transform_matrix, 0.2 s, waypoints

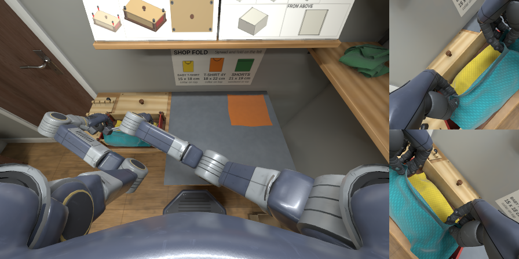R 447 253 112, -4 -2 -100, 95 30 -4, 0, tips 17 50 121, 30 54 125, 3 53 126, -13 48 122, -28 50 110. L 444 426 113, -4 0 -100, -97 25 4, 0, tips 15 -47 121, 17 -58 125, 4 -53 124, -12 -50 122, -28 -52 110. Base. Head 0 60. Camera 100 2 724, 50 0 -87, 0 -100 0
right matrix: -0.296 0.955 -0.036 0.447 0.955 0.296 -0.018 0.253 -0.007 -0.039 -0.999 0.112; gripper: 0.000; thumb: 0.017 0.050 0.121; index: 0.030 0.054 0.125; middle: 0.003 0.053 0.126; ring: -0.013 0.048 0.122; little: -0.028 0.050 0.110
left matrix: -0.254 -0.966 -0.040 0.444 -0.967 0.255 0.000 0.426 0.010 0.038 -0.999 0.113; gripper: 0.000; thumb: 0.015 -0.047 0.121; index: 0.017 -0.058 0.125; middle: 0.004 -0.053 0.124; ring: -0.012 -0.050 0.122; little: -0.028 -0.052 0.110
base: 0.000 0.000 0.000
head: 0.001 1.048

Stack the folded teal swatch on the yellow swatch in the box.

right matrix: -0.296 0.955 -0.034 0.457 0.955 0.295 -0.016 0.254 -0.005 -0.038 -0.999 0.110; thumb: 0.020 0.074 0.107; index: 0.020 0.037 0.117; middle: 0.004 0.043 0.120
left matrix: -0.254 -0.966 -0.038 0.455 -0.967 0.254 0.001 0.427 0.008 0.037 -0.999 0.110; thumb: 0.019 -0.072 0.107; index: 0.020 -0.036 0.116; middle: 0.005 -0.046 0.121
